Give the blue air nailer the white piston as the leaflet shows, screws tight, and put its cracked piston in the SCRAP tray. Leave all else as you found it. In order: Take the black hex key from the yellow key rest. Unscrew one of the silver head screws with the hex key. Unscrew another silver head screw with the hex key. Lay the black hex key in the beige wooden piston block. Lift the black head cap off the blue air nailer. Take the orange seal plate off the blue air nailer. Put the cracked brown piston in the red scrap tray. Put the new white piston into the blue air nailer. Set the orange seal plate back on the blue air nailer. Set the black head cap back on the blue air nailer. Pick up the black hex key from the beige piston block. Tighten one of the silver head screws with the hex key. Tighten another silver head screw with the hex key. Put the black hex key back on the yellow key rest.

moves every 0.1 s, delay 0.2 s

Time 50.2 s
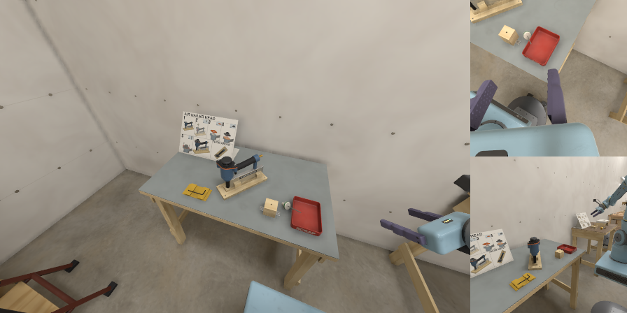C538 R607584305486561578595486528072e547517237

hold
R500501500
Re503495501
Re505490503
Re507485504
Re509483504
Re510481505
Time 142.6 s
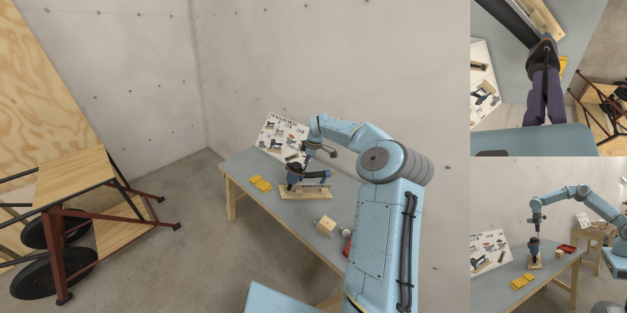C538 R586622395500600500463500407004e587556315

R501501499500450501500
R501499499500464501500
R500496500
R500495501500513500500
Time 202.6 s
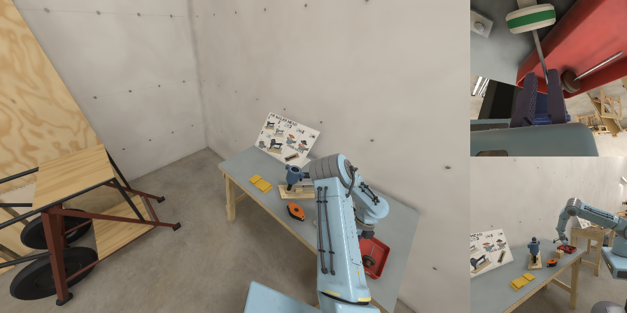C538 R634681329501597474600500504015e571580335

hold
R500500500
hold
hold
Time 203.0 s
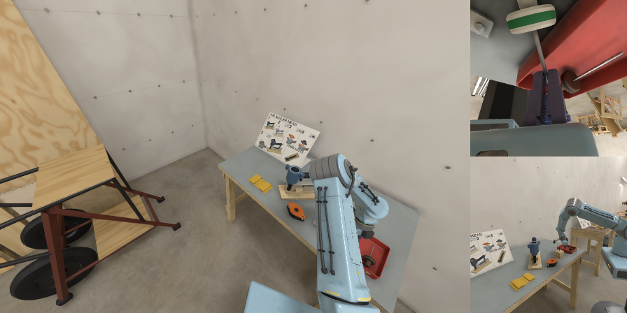C538 R634681329501597474600500504003e572580335

hold
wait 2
R500491500
R501482501500499500500
R503477504501495502500
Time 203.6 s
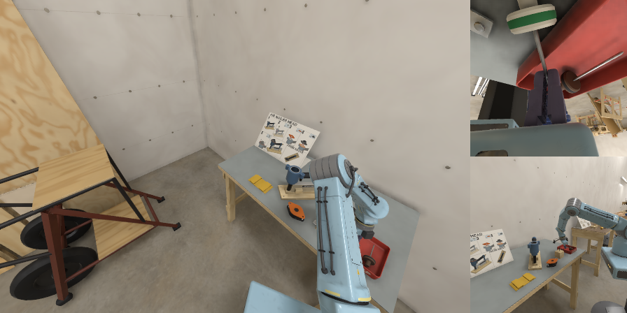C538 R634681328501597474600500504003e571579334

R508477509502490504500
R517488517505480508500
R525501525507471512500
R530509529509465513500
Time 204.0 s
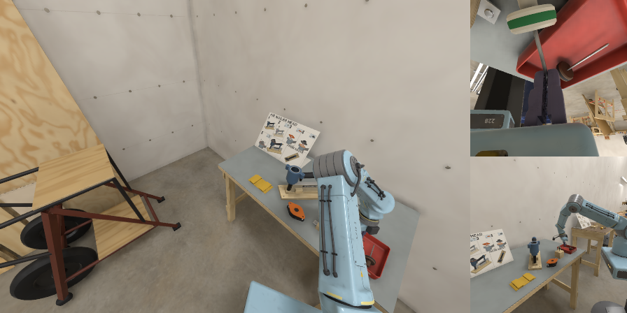C538 R636672330500597476599503511003e572574332

R530510531511464512500
R530510532512463512500
R531510532512463511500
R530511531514463509500
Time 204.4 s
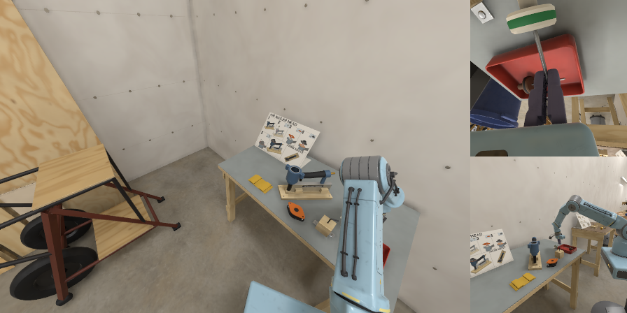C538 R649674344491599487576515563003e597577324

R529510530514464508500
R526511526513469507500
R520514522511475505500
R511517513507485503500
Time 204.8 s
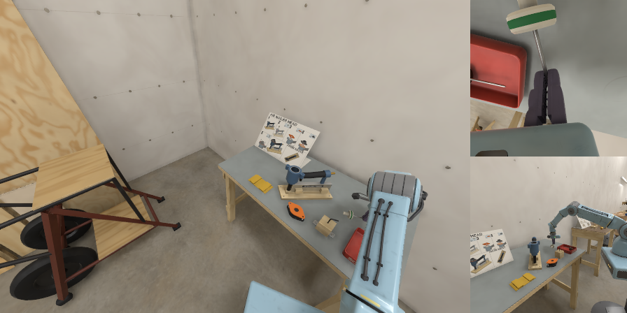C538 R661678356482598497535509593003e611585320

R504518506
R500513501501499500500
hold
hold
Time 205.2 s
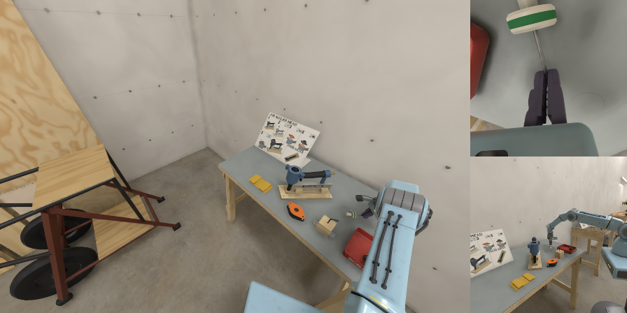C538 R667685362477597502511500599003e620598317

hold
R500504501
R500507501
R500507500
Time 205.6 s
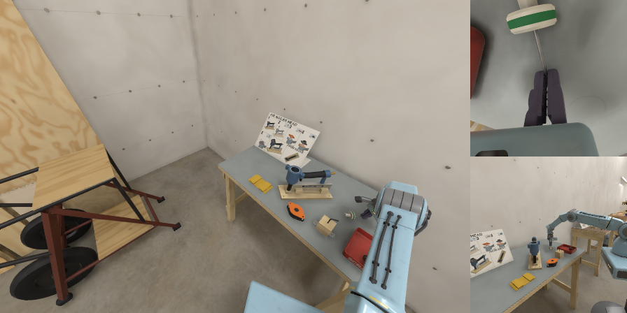C538 R666686362478597503511500599003e620598317

R500504500
hold
hold
R500502499499500500510
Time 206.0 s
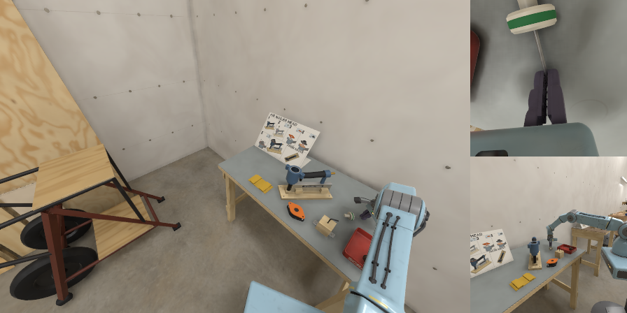C538 R666688362477597503511500599003e620600317

hold
R500501500
hold
hold
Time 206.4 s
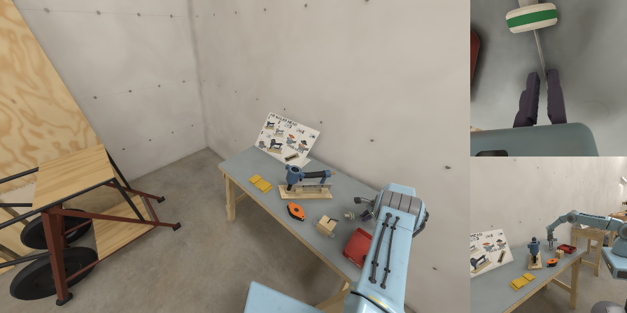C538 R666688362477597502511500599016e621601317

hold
hold
hold
R500493501
R500486503500500499500
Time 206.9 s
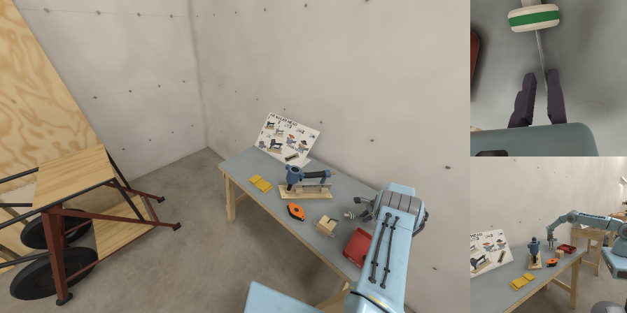C538 R666688362477597502511500599016e620601317

R495482504500500495500
R489482503499500490514
R483485504498500484500
R479489504497500480500
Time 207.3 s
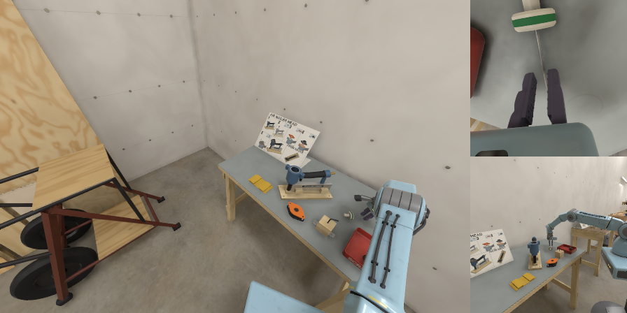C538 R665683363482598502511500599016e615592319

R476492505497500478500
R476492505497500478500
R476495505497500477500
R477498505497500478500
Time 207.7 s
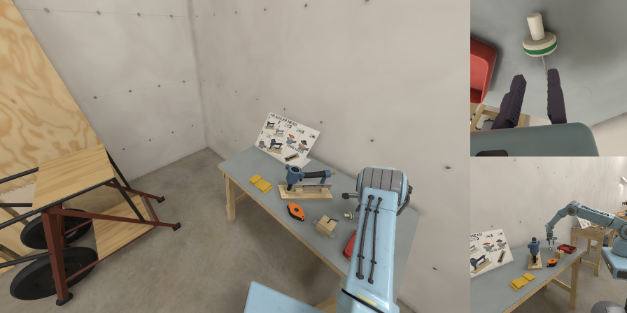C538 R656678365512599499511500599030e593579327

R479503505497500480500
R483506504498500482500
R487507503498500485500
R491505502498500489500
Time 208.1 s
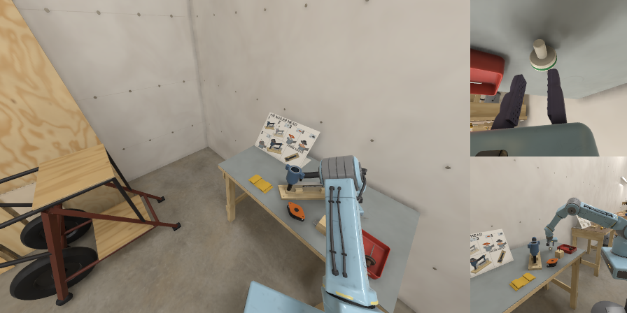C538 R647678367538592496511500599030e575580334

R495503501
R498501501500500498500
hold
hold
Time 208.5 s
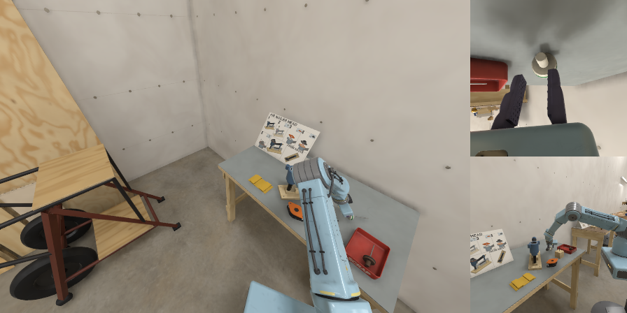C538 R643680368552585494511500599030e560587338

R505505499500501500492
R509509498
R509512499500502501500
R507511499
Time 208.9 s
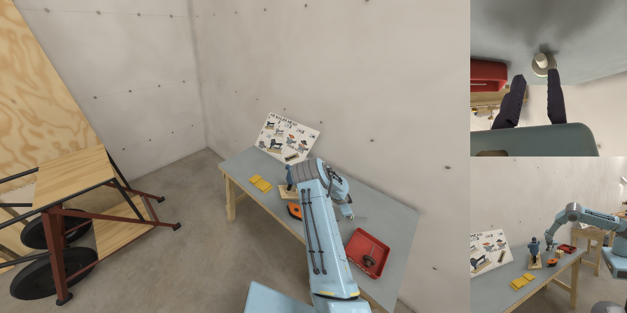C538 R643681368553585494512500599028e561588339

R505510498500501500500
R502509498
R500509499
R500508499
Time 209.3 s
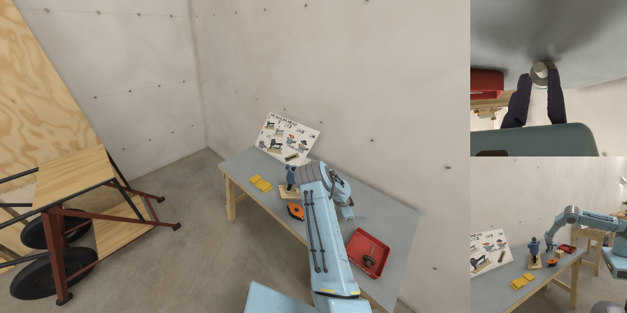C538 R647685367552585493514500599022e564592340

R500505499
hold
hold
R500500500500500500478
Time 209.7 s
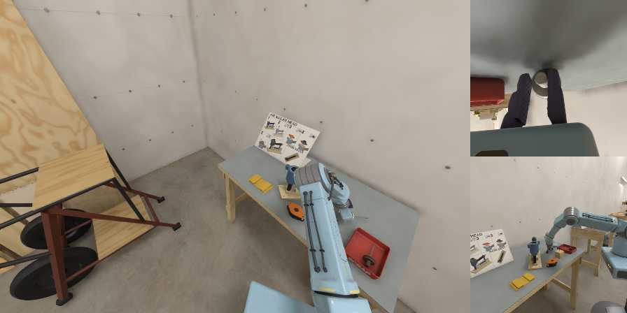C538 R647689367552585493514500599022e564594340

hold
hold
hold
hold
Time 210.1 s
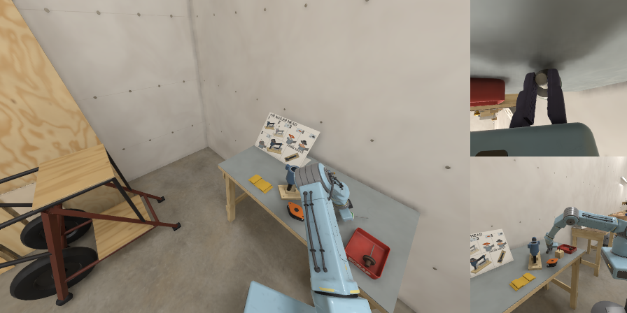C538 R647689367552585492514500599014e565594340

hold
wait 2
R500491500
R499481501
R497471502501501501500
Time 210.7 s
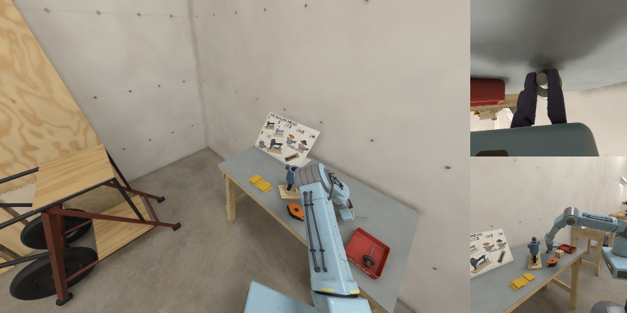C538 R647689367552585492514500599014e565594340

R494467503503503504500
R486464508508507509500
R478465512511511514500
R471465516514513518500
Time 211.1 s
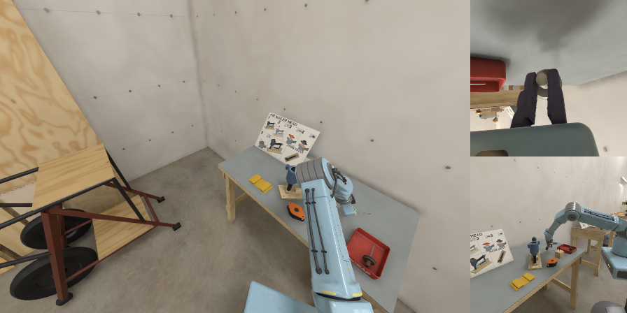C538 R645678367550586494516498599014e564585338

R469465518515514520500
R468463519515514520500
R466462521515515520500
R465461521515515519500
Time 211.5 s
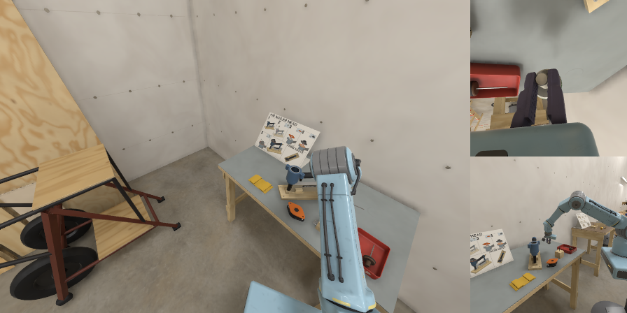C538 R634662374527596504536486592014e567568329

R466460521515514518500
R466460521515514518500
R467460521516515518500
R468460521517515516500e493478481
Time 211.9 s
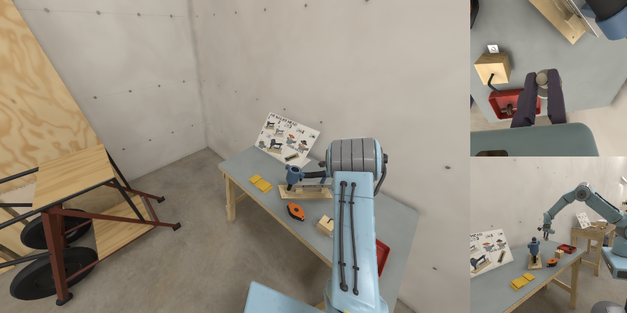C538 R619645382503597523559480578014e569555320

R468459522517516516500
R467458522517516516500
R468459522518516515500
R468462522518516515500
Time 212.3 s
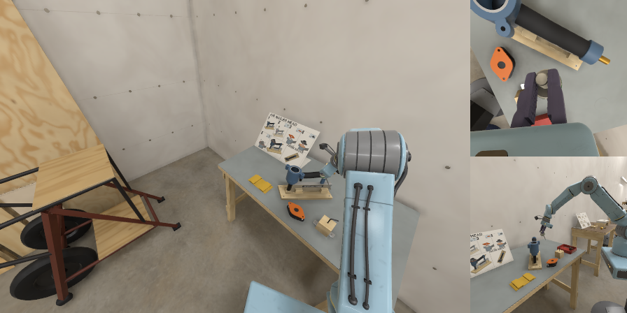C538 R605627391487588546580481558014e566545311

R468466522518516516500
R471479519516514514500
R475492516514512512500
R482505512510508509500
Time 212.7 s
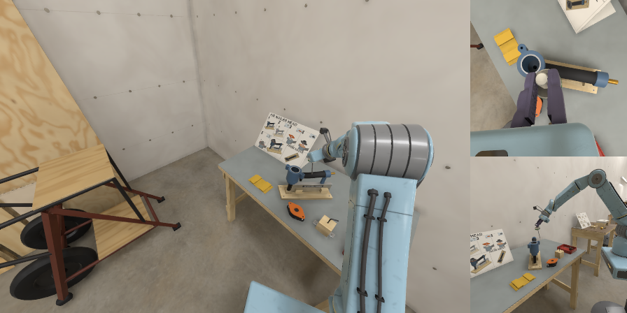C538 R591611401483568571594490532014e562538303

R489514507507505506500
R495518504
R498519501
R500522500
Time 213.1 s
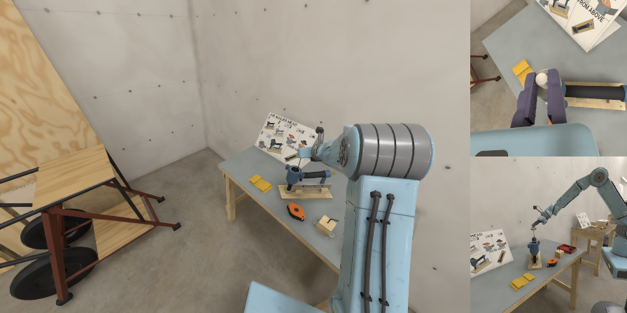C538 R582613406484553583598500519014e560539305

R500525500
R500527500
R500527499
R500525499
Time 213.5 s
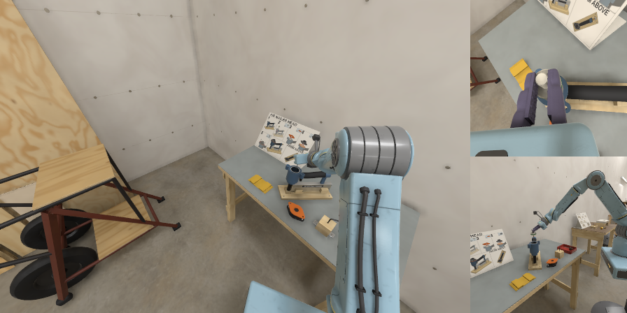C538 R582621406484553583598500519014e561542309

R500522500
R500513500
R500504500
hold
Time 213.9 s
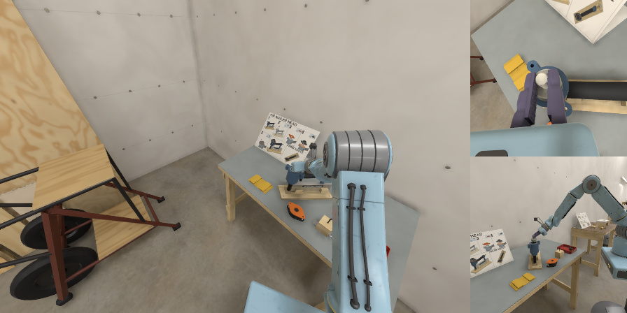C538 R582632406484553583598500519014e561547314

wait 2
R499500500
R498502500
R497503500501500500500
R497502501
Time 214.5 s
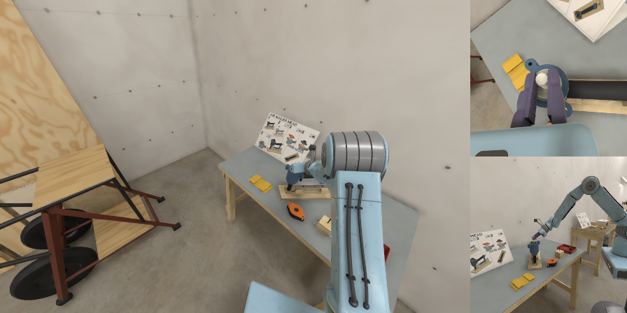C538 R582633406484553583598500519014e560548315

R498503501
R499504500
R500505499
R500507499500500500500
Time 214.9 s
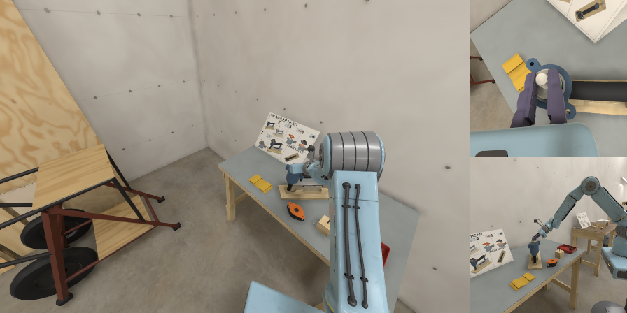C538 R581634406484552584598500519014e560549316

R500500500
hold
hold
hold
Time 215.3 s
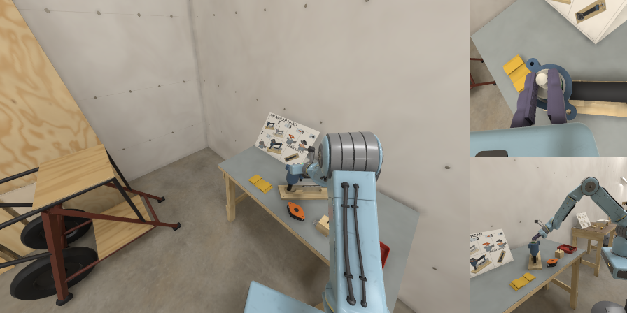C538 R581635406484551585598500519014e560549316

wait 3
R500499499
R501500499
R501502499
R500504500
R500505500
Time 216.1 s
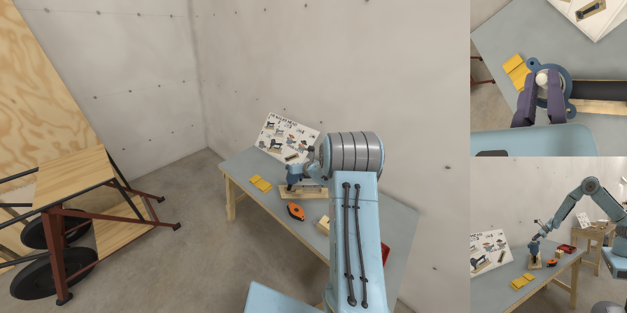C538 R581635406484552584598500519014e560549316

R500505500
R500505500
R500505500
R500505500
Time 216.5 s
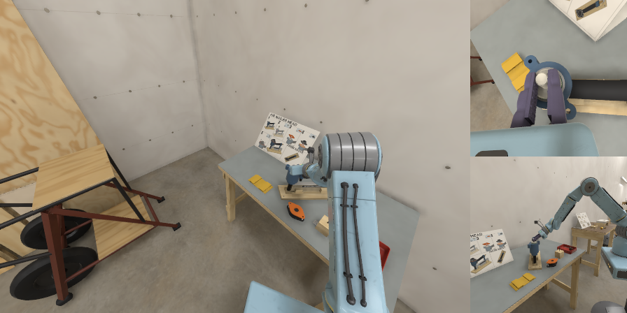C538 R581636406484552584598500519014e560550317

R500505500
R500504500
R500504500
R500505500
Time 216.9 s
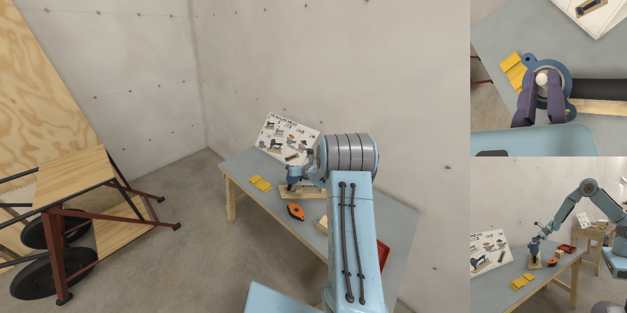C538 R581639406484552584598500519014e560551318

R500505500
R500500500
hold
hold
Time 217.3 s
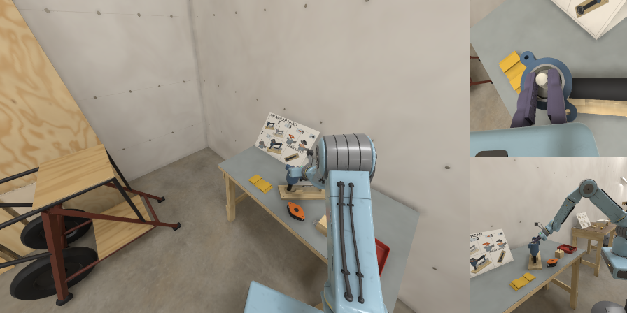C538 R581640406484551584598500519014e560552319

hold
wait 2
R500500500500500500510
R500500500500500500508
hold
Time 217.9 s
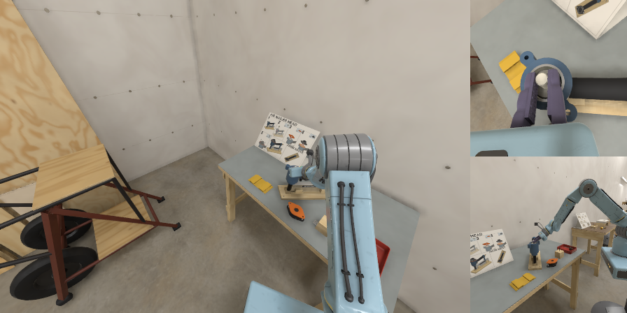C538 R581639406484552584598500519014e560552319

hold
hold
hold
R501492500
R503484498
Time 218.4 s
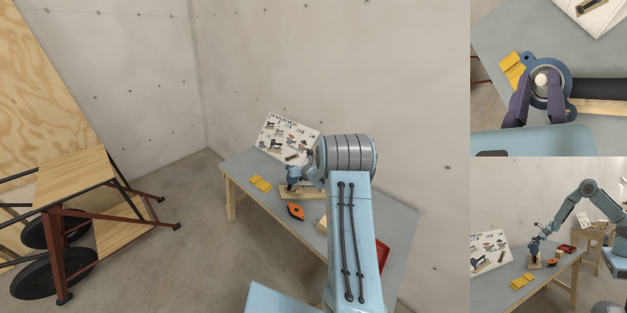C538 R581639406484552584598500519022e560552319

R505483488498499500500
R507488475496497499540
R510499461495494498540
R513513453494493498540
